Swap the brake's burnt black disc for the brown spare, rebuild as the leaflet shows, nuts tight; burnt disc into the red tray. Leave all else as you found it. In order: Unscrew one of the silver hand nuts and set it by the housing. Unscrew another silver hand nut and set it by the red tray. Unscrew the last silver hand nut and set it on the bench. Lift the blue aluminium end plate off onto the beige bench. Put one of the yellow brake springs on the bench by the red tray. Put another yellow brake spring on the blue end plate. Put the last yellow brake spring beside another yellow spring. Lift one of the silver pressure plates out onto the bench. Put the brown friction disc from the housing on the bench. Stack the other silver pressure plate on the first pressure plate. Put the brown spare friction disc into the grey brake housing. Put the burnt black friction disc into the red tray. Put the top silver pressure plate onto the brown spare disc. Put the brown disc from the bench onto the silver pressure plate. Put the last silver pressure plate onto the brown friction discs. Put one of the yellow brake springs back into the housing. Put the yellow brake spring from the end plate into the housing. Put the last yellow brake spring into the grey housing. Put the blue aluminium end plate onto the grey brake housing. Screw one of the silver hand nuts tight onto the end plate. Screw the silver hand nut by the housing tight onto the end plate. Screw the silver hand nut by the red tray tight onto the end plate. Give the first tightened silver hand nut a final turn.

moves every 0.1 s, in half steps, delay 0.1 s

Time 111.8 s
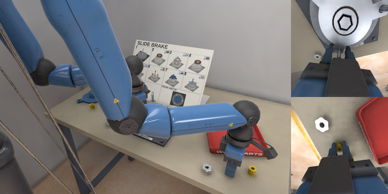C531 R560647365500600500553500585021e482576352 L482634425500600500547500412041e403575420

R500502500500500500517
hold
hold
hold
hold
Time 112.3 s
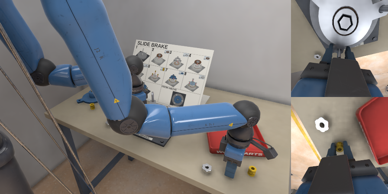C531 R560647365500600500553500585034e482576352 L482634425500600500547500412041e403575420

hold
R499492502
R499482502
R500472500
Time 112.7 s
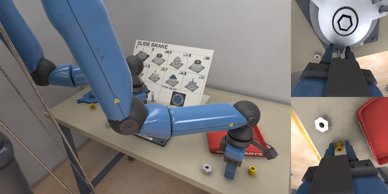C531 R560647365500600500553500585038e482576352 L482634425500600500547500412041e403575420

R500466500
R495460504500500500503
R488456516
R474454533
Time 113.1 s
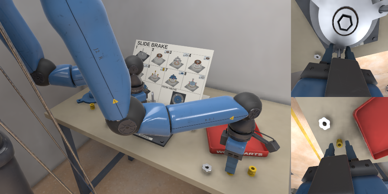C531 R560641365500600500553500585038e480576352 L482634425500600500547500412041e403575420

R459454554
R445454572
R439452582
R434454586
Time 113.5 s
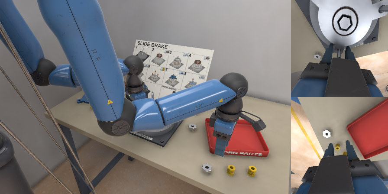C531 R551629376501600500553500585041e475577353 L482634425500600500547500412041e403575420

R434458586
R434462586
R436464587
R435470589
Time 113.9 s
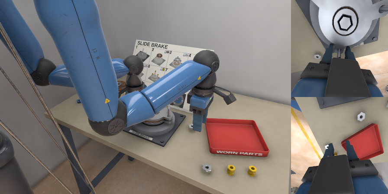C531 R537620395501600499553500585041e470578354 L482634425500600500547500412041e403575420

R433476588
R436484583
R444492578
R453506563
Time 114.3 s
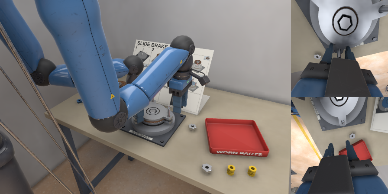C531 R522614414501600499553500585041e470578358 L482634425500600500547500412041e403575420

R468520544
R482538524
R494556510
R499566502
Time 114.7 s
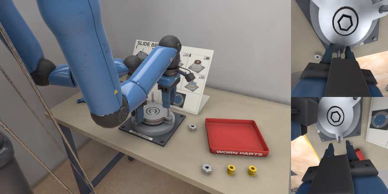C531 R515619424501600499553500585041e470577361 L482634426500600500547500412041e403575420

R500566500
R500552500
R500528500
R500510500
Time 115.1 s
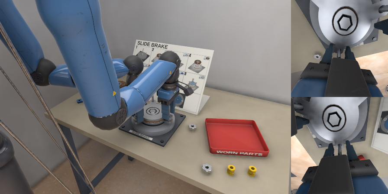C531 R515631424500600499553501585041e469578359 L482634425500600500547500412041e403575420

hold
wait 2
R498500499500500500460 L500498500500500500460
hold
R500498500
